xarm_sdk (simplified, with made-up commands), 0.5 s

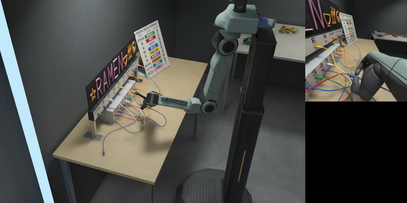R 535 -57 971, 45 -21 -87, -35 -94 5, 0, tips 23 41 129, 25 66 131, 8 54 76, -13 52 67. Base. Camera 230 1709 2305, 11 -80 -59, -99 -14 0
arm.set_servo_cartesian([534.7, -56.7, 970.9, 176.9, -29.8, -18.9])
arm.set_gripper_position(0)
arm.move_thumb(22.6, 41.0, 128.7)
arm.move_index(24.7, 65.5, 131.0)
arm.move_middle(8.3, 53.5, 76.1)
arm.move_ring(-13.4, 52.0, 67.5)
base.move(0.0, 0.0, 0.0)

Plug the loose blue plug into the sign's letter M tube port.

arm.set_servo_cartesian([639.4, -91.3, 1020.6, 177.6, -27.5, -14.2])
arm.move_thumb(23.6, 48.5, 124.7)
arm.move_index(25.7, 59.0, 127.5)
arm.move_middle(8.3, 53.2, 76.7)
arm.move_ring(-13.3, 52.1, 67.5)
